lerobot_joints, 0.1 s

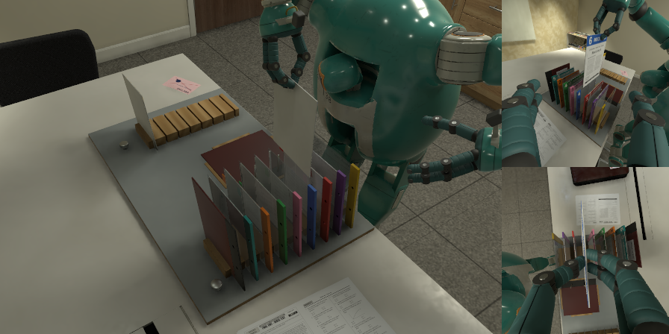R joints 118 45 -61 98 111 -82 95, 406 63 447, 10 41 -91, 98 -19 2, 0, tips 0 -6 145, 12 7 146, -12 7 146. L joints 113 136 -108 120 -7 60 -172, 328 334 403, 40 -87 -27, -89 -44 9, 126, tips 0 75 145, 12 -74 147, -12 -74 147. Torso joints 468. Base. Camera 992 632 947, -48 -57 -67, -76 65 0
{"right_j1.pos": 118.1, "right_j2.pos": 45.3, "right_j3.pos": -60.8, "right_j4.pos": 97.7, "right_j5.pos": 111.3, "right_j6.pos": -81.5, "right_j7.pos": 95.2, "right_grip.pos": 0, "right_thumb_x.pos": 0.0, "right_thumb_y.pos": -6.3, "right_thumb_z.pos": 144.9, "right_index_x.pos": 11.5, "right_index_y.pos": 6.8, "right_index_z.pos": 145.9, "right_middle_x.pos": -11.5, "right_middle_y.pos": 6.7, "right_middle_z.pos": 145.9, "left_j1.pos": 113.3, "left_j2.pos": 135.9, "left_j3.pos": -107.9, "left_j4.pos": 120.3, "left_j5.pos": -7.0, "left_j6.pos": 59.9, "left_j7.pos": -171.8, "left_grip.pos": 100, "left_thumb_x.pos": 0.0, "left_thumb_y.pos": 75.1, "left_thumb_z.pos": 145.4, "left_index_x.pos": 11.5, "left_index_y.pos": -74.1, "left_index_z.pos": 146.5, "left_middle_x.pos": -11.5, "left_middle_y.pos": -74.1, "left_middle_z.pos": 146.5, "t1.pos": 467.6, "forward.pos": 0.0, "left.pos": 0.0, "turn_left.pos": 0.0}

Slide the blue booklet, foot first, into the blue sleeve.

{"right_j1.pos": 117.6, "right_j2.pos": 44.9, "right_j3.pos": -61.5, "right_j4.pos": 98.2, "right_j5.pos": 110.7, "right_j6.pos": -81.3, "right_j7.pos": 95.9, "right_grip.pos": 0, "right_thumb_x.pos": 0.0, "right_thumb_y.pos": 20.5, "right_thumb_z.pos": 127.7, "right_index_x.pos": 11.5, "right_index_y.pos": -14.9, "right_index_z.pos": 133.3, "right_middle_x.pos": -11.5, "right_middle_y.pos": -13.0, "right_middle_z.pos": 135.5, "left_j1.pos": 113.3, "left_j2.pos": 135.9, "left_j3.pos": -107.8, "left_j4.pos": 120.4, "left_j5.pos": -7.0, "left_j6.pos": 59.9, "left_j7.pos": -171.8, "left_grip.pos": 100, "left_thumb_x.pos": 0.0, "left_thumb_y.pos": 75.1, "left_thumb_z.pos": 145.4, "left_index_x.pos": 11.5, "left_index_y.pos": -74.1, "left_index_z.pos": 146.5, "left_middle_x.pos": -11.5, "left_middle_y.pos": -74.1, "left_middle_z.pos": 146.5, "t1.pos": 467.6, "forward.pos": 0.0, "left.pos": 0.0, "turn_left.pos": 0.0}
